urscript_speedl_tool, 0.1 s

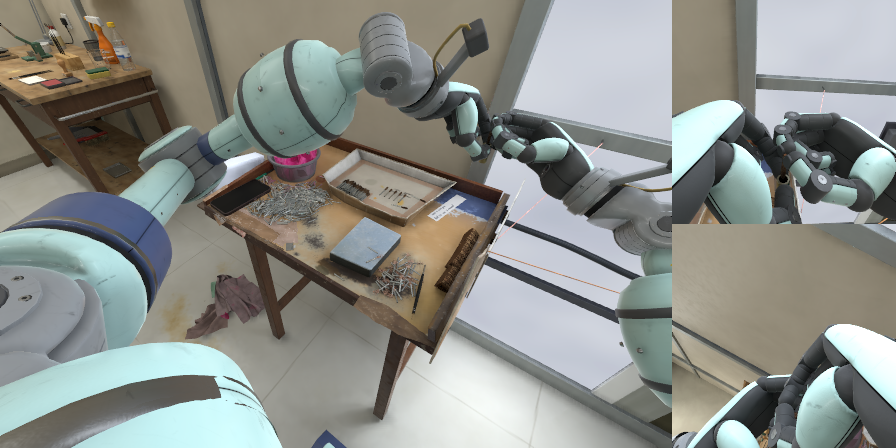R 208 181 404, -94 -20 27, 28 -6 96, 0, tips 18 38 106, 19 51 108, 6 44 64, -10 42 57. L 219 222 400, 58 78 -25, -43 3 -90, 1, tips 17 -34 107, 19 -56 108, 7 -45 65, -10 -42 58. Camera 519, -1 67 74, 100 1 0

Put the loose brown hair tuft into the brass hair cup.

speedl(in_tool([-0.003, 0.006, 0.001, 0.00, 0.00, 0.00]), a=5) # right
rq_move(255) # right
set_thumb([0.000, 0.000, 0.000]) # right
set_index([0.000, 0.000, 0.000]) # right
set_middle([0.000, 0.000, 0.000]) # right
set_ring([0.000, 0.000, 0.000]) # right
speedl(in_tool([0.000, 0.000, 0.000, 0.00, 0.00, 0.00]), a=5) # left
rq_move(255) # left
set_thumb([0.000, 0.000, 0.000]) # left
set_index([0.000, 0.000, 0.000]) # left
set_middle([0.000, 0.000, 0.000]) # left
set_ring([0.000, 0.000, 0.000]) # left
